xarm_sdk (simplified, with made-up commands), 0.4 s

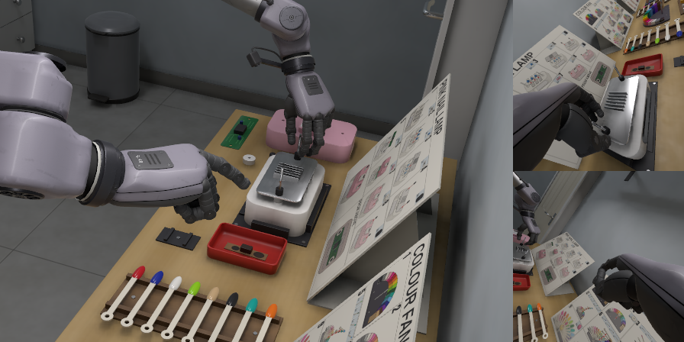R 329 -200 293, 35 33 -88, 64 60 48, 0, tips 32 78 95, 26 110 122, 5 41 64, -11 37 59, -27 36 54. L 329 344 103, 0 0 -100, -72 70 0, 33, tips 15 -22 124, 23 -70 125, 5 -70 125, -11 -40 62, -27 -38 56. Base. Camera 540 -801 759, -21 82 -53, 95 30 10
right.set_servo_cartesian([329.4, -200.3, 292.6, 151.2, 0.1, 133.0])
right.set_gripper_position(0)
right.move_thumb(32.5, 77.8, 94.8)
right.move_index(26.4, 110.1, 121.8)
right.move_middle(5.0, 40.5, 63.8)
right.move_ring(-11.2, 37.4, 58.6)
right.move_little(-26.8, 36.0, 54.3)
left.set_servo_cartesian([329.0, 344.3, 103.1, -179.9, 0.0, -134.3])
left.set_gripper_position(290)
left.move_thumb(15.0, -21.9, 124.3)
left.move_index(22.5, -69.9, 124.7)
left.move_middle(5.0, -69.5, 125.3)
left.move_ring(-11.4, -40.2, 62.3)
left.move_little(-27.2, -38.2, 56.5)
base.move(0.0, 0.0, 0.0)

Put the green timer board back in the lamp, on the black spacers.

right.set_servo_cartesian([329.2, -200.2, 292.5, 151.2, 0.1, 133.0])
right.move_thumb(32.4, 78.6, 94.7)
right.move_index(26.7, 110.2, 121.7)
right.move_middle(5.0, 40.5, 63.7)
right.move_ring(-11.1, 37.2, 58.4)
right.move_little(-26.7, 36.0, 54.2)
left.set_servo_cartesian([318.0, 356.1, 156.9, -179.9, 0.2, -131.6])
left.set_gripper_position(269)
left.move_thumb(15.0, -24.1, 124.3)
left.move_index(23.0, -70.2, 125.3)
left.move_middle(5.0, -70.5, 125.1)
left.move_ring(-11.3, -39.7, 66.4)
left.move_little(-27.2, -37.2, 58.9)
base.move(0.0, -0.1, 0.0)
